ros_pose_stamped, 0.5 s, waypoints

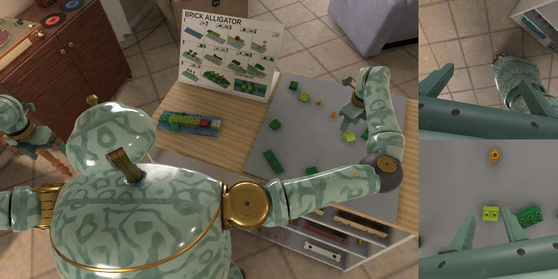R 515 -604 70, 1 0 -100, 56 -83 1, 44. L 334 357 196, 0 0 -100, 0 -100 0, 110. Base. Camera -71 -226 857, 56 11 -82, 5 -99 -11
right_pose: {position: {x: 0.5150, y: -0.6037, z: 0.0696}, orientation: {x: 0.956, y: 0.295, z: 0.005, w: 0.004}}
right_gripper: {position: 0.0443}
left_pose: {position: {x: 0.3338, y: 0.3566, z: 0.1956}, orientation: {x: 1.000, y: 0.001, z: 0.000, w: 0.002}}
left_gripper: {position: 0.1100}
base: {forward: 0.0000, left: 0.0000, turn_left: 0.000}

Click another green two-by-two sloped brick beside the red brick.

right_pose: {position: {x: 0.5159, y: -0.6066, z: 0.0665}, orientation: {x: 0.956, y: 0.295, z: 0.004, w: 0.001}}
left_pose: {position: {x: 0.3349, y: 0.3534, z: 0.1965}, orientation: {x: 1.000, y: 0.000, z: 0.000, w: 0.000}}
base: {forward: 0.0350, left: -0.1079, turn_left: -0.003}
